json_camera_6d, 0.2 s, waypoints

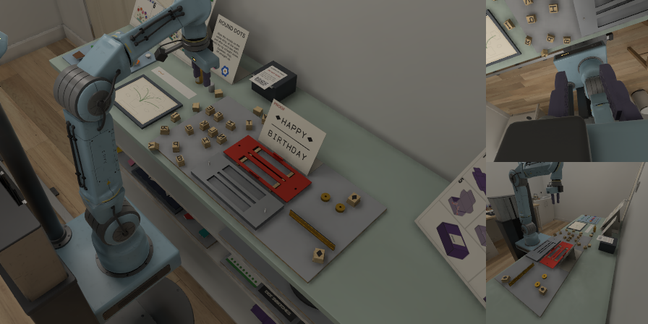R -118 -233 1239, 0 67 74, 59 60 -54, 37. Camera 1087, 0 -67 -74
{"arm": {"position": [-0.118, -0.233, 1.239], "rotation": [0.805, -0.439, 0.399, 0.593, 0.597, -0.541], "gripper": 0.037}}

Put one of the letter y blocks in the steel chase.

{"arm": {"position": [-0.129, -0.241, 1.287], "rotation": [0.907, -0.311, 0.283, 0.420, 0.672, -0.610], "gripper": 0.033}}
